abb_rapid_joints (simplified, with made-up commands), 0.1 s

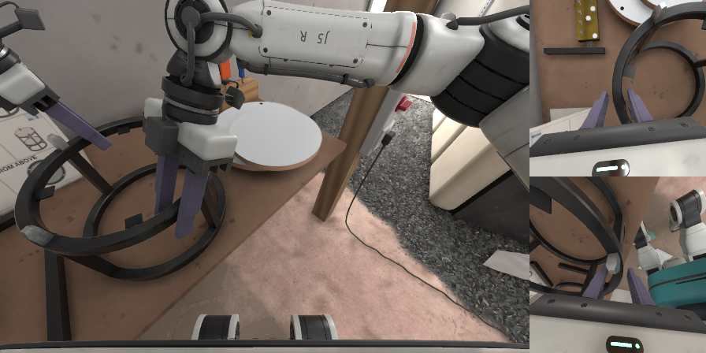R joints 99 3 -86 88 -56 77 -56, 300 145 761, -38 32 -87, -64 -77 0, 45. L joints 116 68 -104 94 104 -85 -15, 498 371 761, 20 -17 -97, -64 -77 0, 45. Torso joints 81. Base. Head 0 50. Camera 147 0 1045, 64 0 -77, 0 -100 0
T_ROB_R: MoveAbsJ [99.4,2.5,-86.0,87.6,-56.5,77.3,-55.9], v10, fine, tool0;
T_ROB_R: g_MoveTo 45.4;
T_ROB_L: MoveAbsJ [115.6,68.4,-103.6,94.0,103.8,-85.0,-14.6], v10, fine, tool0;
T_ROB_L: g_MoveTo 44.8;
Set_torso [80.7];
Set_base [0.0,0.0,0.0];
Set_head [0.0,49.9];

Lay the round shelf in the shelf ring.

T_ROB_R: MoveAbsJ [100.5,2.7,-84.9,86.8,-55.5,78.8,-55.9], v60, fine, tool0;
T_ROB_L: MoveAbsJ [118.5,67.9,-105.0,93.2,105.0,-86.2,-14.8], v150, fine, tool0;
Set_head [-0.1,49.9];
